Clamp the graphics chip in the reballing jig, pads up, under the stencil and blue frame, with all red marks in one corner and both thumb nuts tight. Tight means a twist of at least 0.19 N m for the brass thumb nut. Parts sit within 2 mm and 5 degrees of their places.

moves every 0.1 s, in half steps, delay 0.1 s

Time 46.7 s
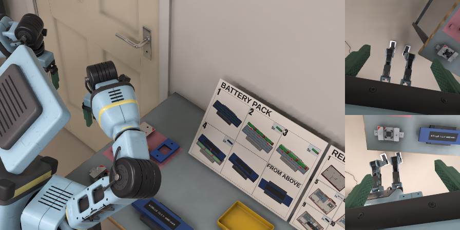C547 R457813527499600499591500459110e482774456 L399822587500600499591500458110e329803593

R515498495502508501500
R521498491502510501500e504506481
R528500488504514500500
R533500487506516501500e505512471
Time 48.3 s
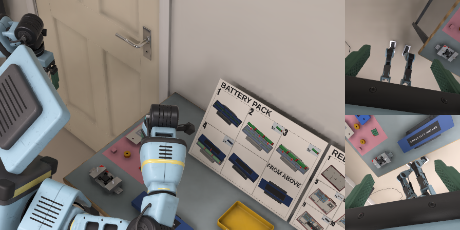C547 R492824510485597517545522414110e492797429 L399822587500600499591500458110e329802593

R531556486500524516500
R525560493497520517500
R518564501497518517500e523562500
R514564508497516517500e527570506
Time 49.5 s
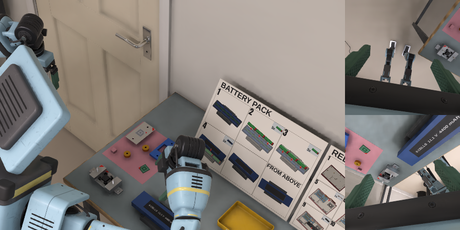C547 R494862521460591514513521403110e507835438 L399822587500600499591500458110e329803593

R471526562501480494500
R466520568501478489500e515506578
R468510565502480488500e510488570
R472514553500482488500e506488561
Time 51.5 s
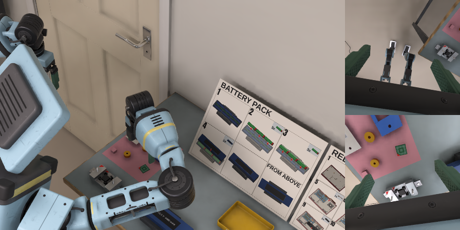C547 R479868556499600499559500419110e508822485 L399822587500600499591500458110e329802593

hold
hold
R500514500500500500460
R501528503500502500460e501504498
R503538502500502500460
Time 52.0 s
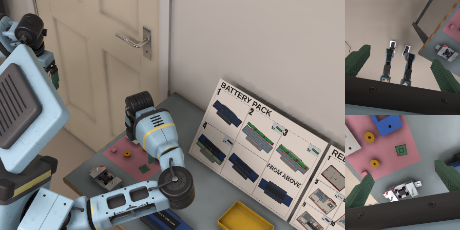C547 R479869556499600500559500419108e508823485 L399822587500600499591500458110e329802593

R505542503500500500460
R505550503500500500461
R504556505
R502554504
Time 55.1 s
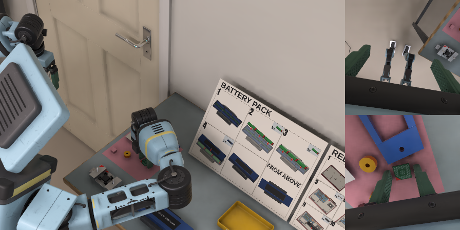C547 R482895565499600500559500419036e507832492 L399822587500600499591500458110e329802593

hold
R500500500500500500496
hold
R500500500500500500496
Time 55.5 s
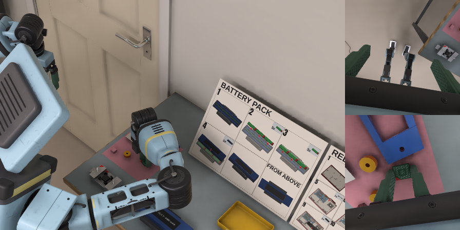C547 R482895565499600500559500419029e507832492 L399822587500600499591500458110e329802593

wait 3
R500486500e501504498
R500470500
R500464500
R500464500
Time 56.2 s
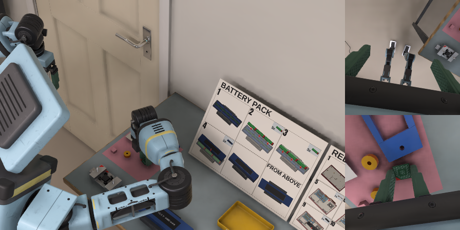C547 R482892565499600500559500419029e507832492 L399822587500600499591500458110e329802593

R498468499500504500500
R494470499500508500500
R488474493500512500500
R483478490500518500500
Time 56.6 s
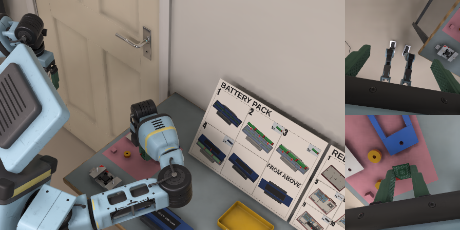C547 R481885565499600500557500418029e507829492 L399822587500600499591500458110e329802593

R482482487500522500500
R478484485500524500500
R477490484500528500500
R475494483499530502500
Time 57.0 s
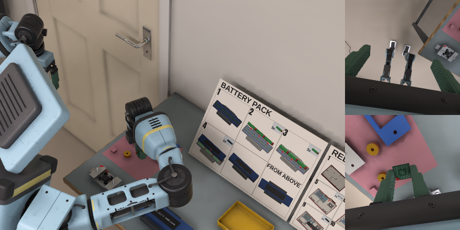C547 R477881562499600500543501410029e507828490 L399822587500600499591500458110e329802593

R473498482499530502500e500490496
R471498481500532500500 Le503506499
R471500481500534500500e499494497
R471502479499534502500
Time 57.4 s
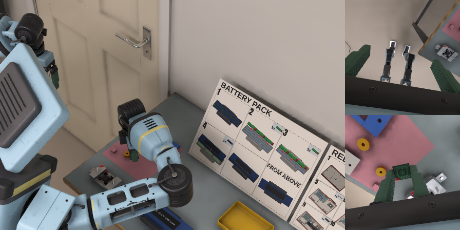C547 R471880559499600501521501402029e507827490 L399822587500600500591500458110e329802593

R469494482500534500500
R468504479498536499500
R470500483500536500500
R470500483500536500500
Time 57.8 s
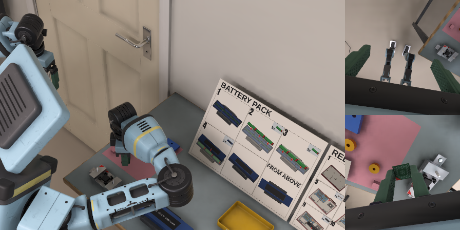C547 R465880555499600500494500400029e507826489 L399822587500600499591500458110e329802593

R471500481499534502500
R472500480499534502500
R472500480500534500500e497490501
R473500482500532500500
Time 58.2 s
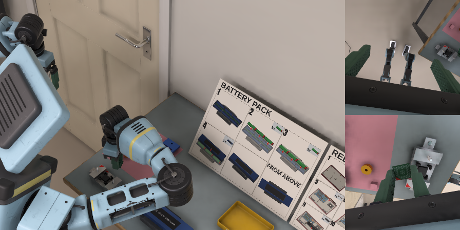C547 R459880551499600500468500405029e507825490 L399822587500600499591500458110e329802593

R474500485500530500500
R476502486500528500500
R478508485500526500500
R480510486500522500500
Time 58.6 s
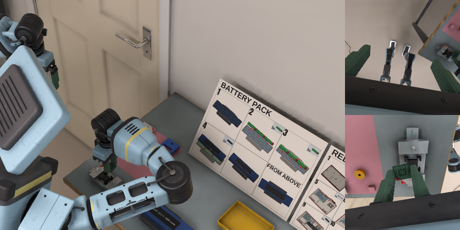C547 R453880547499600501447500415029e507824491 L399822587500600499591500458110e330803593

R482512487500520500500
R485514489500516500500
R492514493500510500500
R499512497
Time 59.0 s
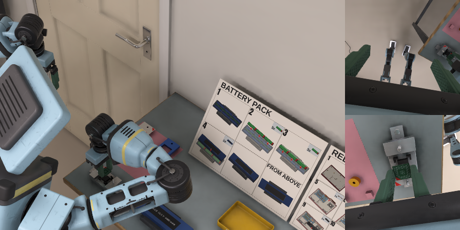C547 R450883545500600501435500424029e506825492 L399822587500600499591500458110e330803593

R502508501
R500506500
hold
hold
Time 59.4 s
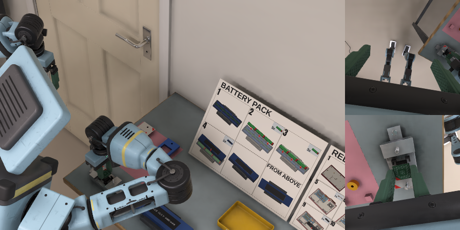C547 R449885545500600501434500425029e506826492 L399822587500600499591500458110e330803593

hold
R502504501
R501510503
R501514503
R499514502
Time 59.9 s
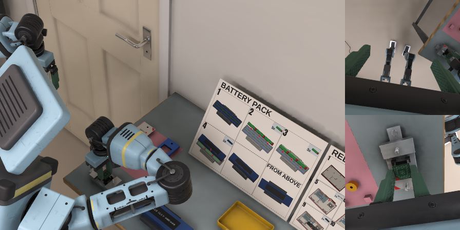C547 R449886545500600501434500425029e506826492 L399822587500600499591500458110e330803593

R499512502
R500510500
R500508500
hold
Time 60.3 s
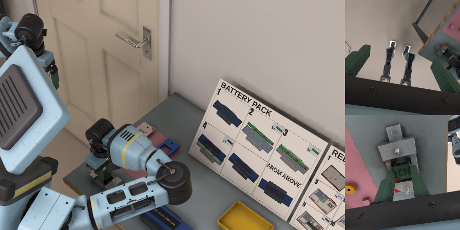C547 R449889545500600501434500425029e506827493 L399822587500600499591500458110e330803593

hold
hold
R500502500
hold
hold
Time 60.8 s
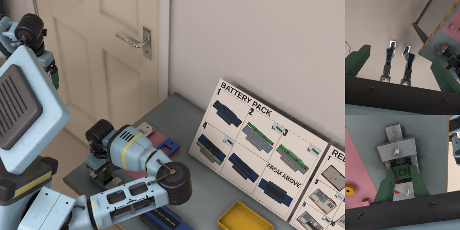C547 R449890545500600501434500425029e506828493 L399822587500600499591500458110e330803593

hold
R498500499
hold
R498500499
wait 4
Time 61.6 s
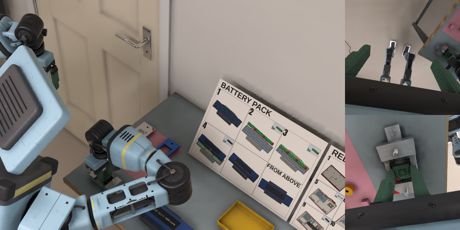C547 R449890545500600501434500425029e506828493 L399822587500600499591500458110e330803593

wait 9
R501500498
R503500499
hold
hold
hold
R500500500500500500514
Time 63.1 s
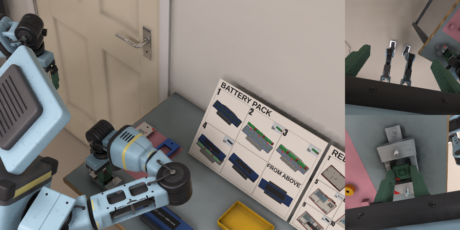C547 R449890545500600501434500425029e506828492 L399822587500600499591500458110e330803593

R500500500500500500512
hold
hold
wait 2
R498488499500500500532e498486499
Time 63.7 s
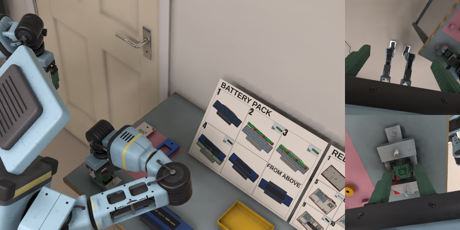C547 R449890545500600501434500425041e506828492 L399822587500600499591500458110e330803593

R498478499
R500474500
R502476501
R502478501
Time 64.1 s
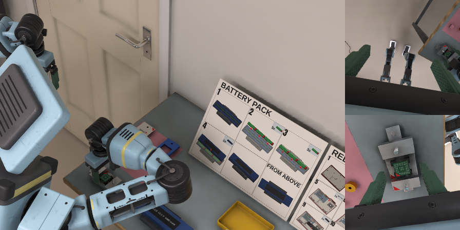C547 R449886544500600501434500425069e506825492 L399822587500600499591500458110e330803593

R502482501
R503482506500506500500
R506484513500512500500
R510488519500516500500
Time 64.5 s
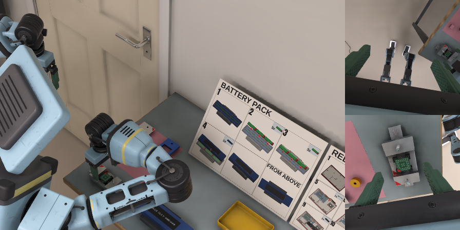C547 R450881545500600501432501426073e506824492 L399822587500600499591500458110e330803593

R513494526500520500500
R514496531500524500500
R514498531500528500500
R516500532500530500500
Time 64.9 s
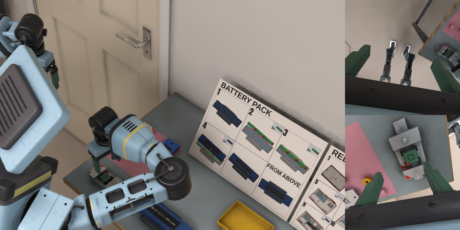C547 R453880551500600501422500437073e505823493 L399822587500600499591500458110e330803593

R520500534500530500500e493492512
R520498537500532500500
R519496539500532500500
R520498541500534500500
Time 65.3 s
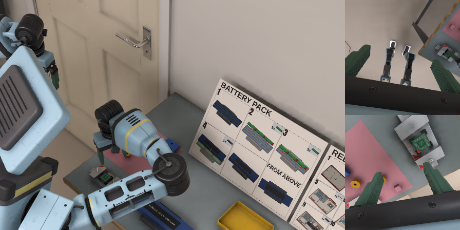C547 R457879558500600501410500457073e504822496 L399822587500600499591500458110e330803593

R522502542501536498500
R522502542501536498500
R522500542500536500500
R522500542500536500500
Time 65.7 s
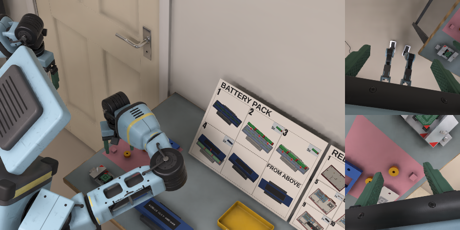C547 R462879567500600501402500482073e502822501 L399822587500600500591500458110e330803593

R522500542501536498500
R520500541501536498500
R520500541502536501500
R520502541502536501500
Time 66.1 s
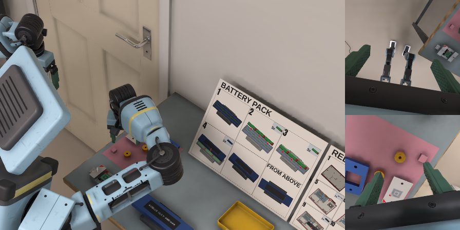C547 R467879576501600500400501510073e499822506 L399822587500600500591500458110e330803593

R520502541500534500500e483494525
R518506540501534498500
R517508539501532498500
R519514536500530500500
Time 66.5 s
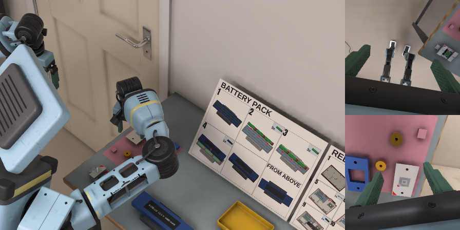C547 R471879585501600501407500536073e496822512 L399822587500600500591500458110e329802593

R520510534500528500500
R515514530501526498500
R513516526501524498500
R513518526500522500500
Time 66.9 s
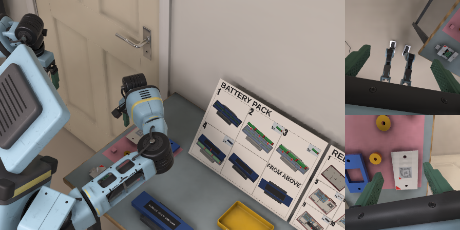C547 R475883592501600500417501555073e492824517 L399822587500600499591500458110e329802593

R512518523500518500500
R506516513503512499500
R501512505
R501508503500500500500
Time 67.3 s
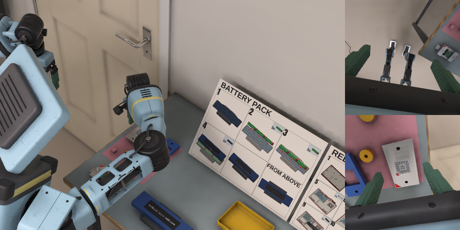C547 R477886596501600500425500566073e490826520 L399822587500600499591500458110e329802593

R500506500
hold
hold
hold
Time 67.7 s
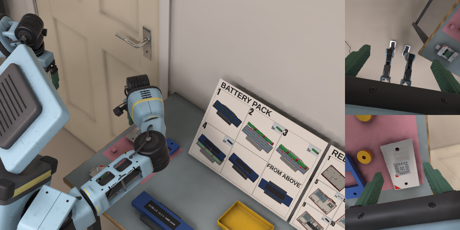C547 R477888596501600500425500566073e490827521 L399822587500600499591500458110e329802593

R502506501
R503514502
R503518502
R503518502
R502516501
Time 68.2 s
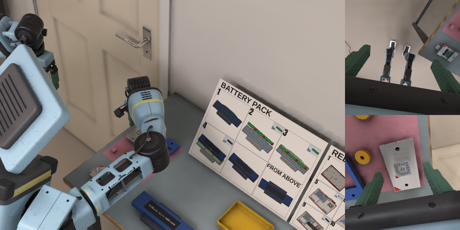C547 R478890597501600500425500566073e490828521 L399822587500600499591500458110e329802593

R500512500
R500508500
R500506500
R500504500
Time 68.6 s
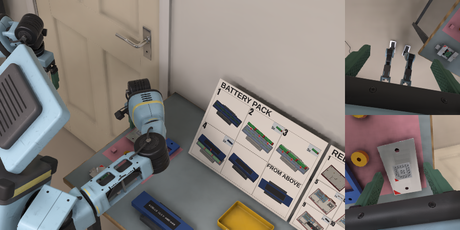C547 R478893597501600500425500566073e490829521 L399822587500600499591500458110e329802593

hold
hold
R500500500500500500496
hold
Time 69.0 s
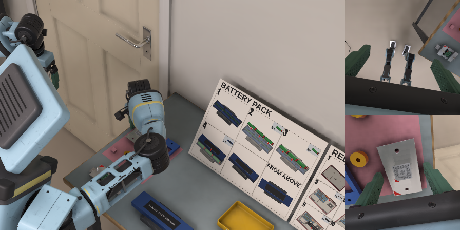C547 R478893597501600500425500566073e490830521 L399822587500600499591500458110e329802593

R500500500500500500496
hold
R500500500500500500496
hold
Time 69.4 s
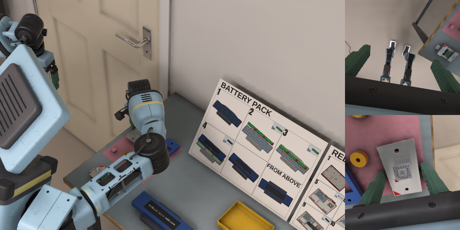C547 R478893597501600500425500566064e490830521 L399822587500600499591500458110e329802593

R500500500500500500496
hold
R500500500500500500496
hold
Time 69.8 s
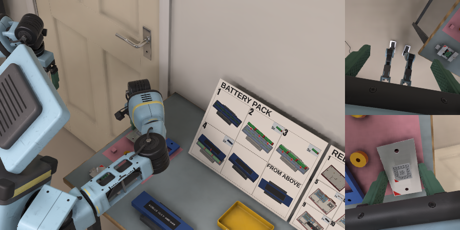C547 R478893597501600500425500566056e490830521 L399822587500600499591500458110e329802593

R500500500500500500496
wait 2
R500488500
R500476500
R500468500
R498470499
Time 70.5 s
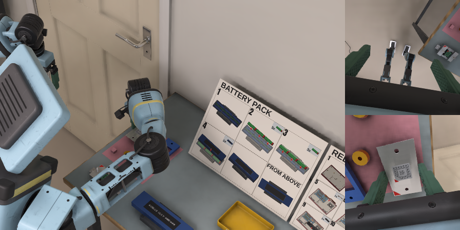C547 R478891597501600500425500566056e490829521 L399822587500600499591500458110e329802593

R497472494500496500500
R494474487500490500500
R490474481500482500500
R487478474500478500500
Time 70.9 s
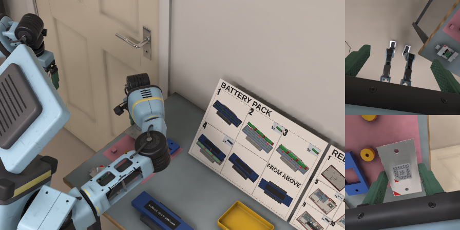C547 R477885595501600501423500563056e491826520 L399822587500600499591500458110e329802593

R485482470500476500500
R483486469500474500500
R481490468499472502500
R480494466499470502500e513490477
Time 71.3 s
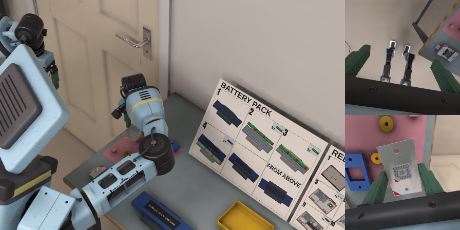C547 R474881590501600501412500548056e494823515 L399822587500600499591500458110e329802593

R482496462500468500500 Le501502498
R483496458498466499500
R479492460500464500500
R476504457497464501500
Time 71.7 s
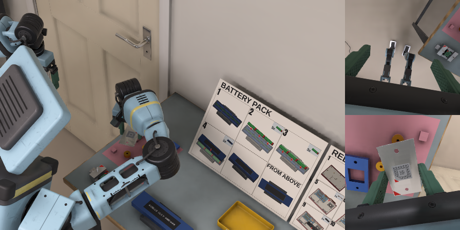C547 R470879582501600502403500526056e497821509 L399821587500600500591500458110e330802593

R476498457499464502500
R476498457500462500500
R477500455500462500500
R479500456500464500500
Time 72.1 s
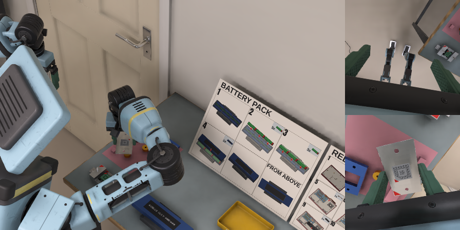C547 R465879572501600501400501498056e500821504 L399822587500600499591500458110e330803593

R479500456499464502500
R478498458499464502500
R478498458500464500500
R479500460498464499500
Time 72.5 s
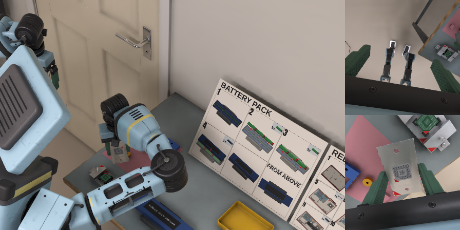C547 R459879563500600501404500470056e503822499 L399822587500600499591500458110e329803593

R481500461498466499500
R480500463500468500500
R481500464500470500500
R483500465499472502500
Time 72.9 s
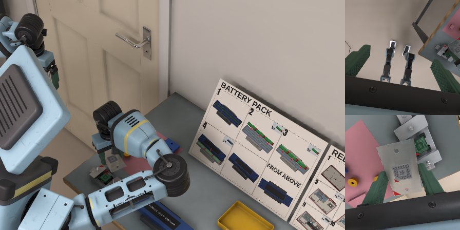C547 R455879555500600502415501447056e505822495 L399822587500600499591500458110e329803593

R484504468499474502500
R484508472500476500500
R486510476498480499500e500498496
R489510480498484499500 Le500500500
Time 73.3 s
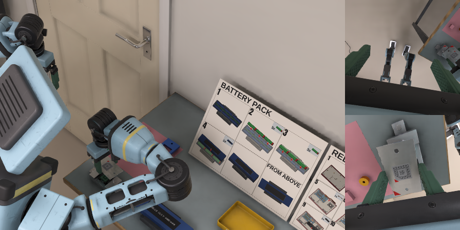C547 R451880548500600501428501431056e506823492 L399822587500600499591500458110e330803593

R494510487500490500500
R498510496
R499516497
R499510502
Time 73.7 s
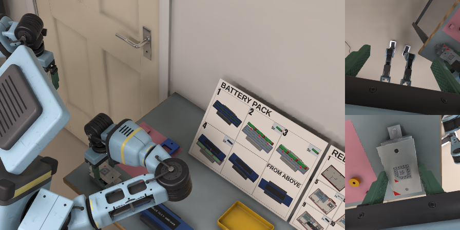C547 R449883545500600501434500425056e506823492 L399822587500600499591500458110e330803593

R499508502
R502504501
R502502501
hold
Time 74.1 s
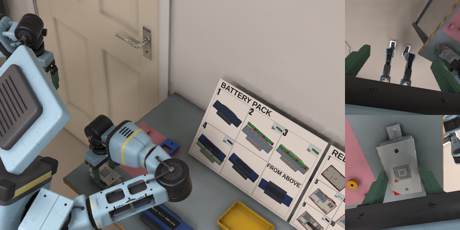C547 R449884545500600501434501425056e506824492 L399822587500600499591500458110e329803593

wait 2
R500502500
R500504500
R498504499
R498504499
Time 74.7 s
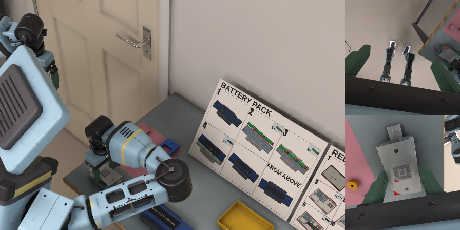C547 R449885545500600501434501425056e506824492 L399822587500600499591500458110e330803593

R500506500
R500506500
R500506500
R500506500
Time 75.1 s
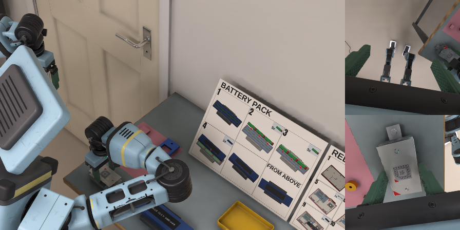C547 R449886545500600501434500425056e506825492 L399822587500600499591500458110e330803593

hold
hold
hold
R500502500
R500504500
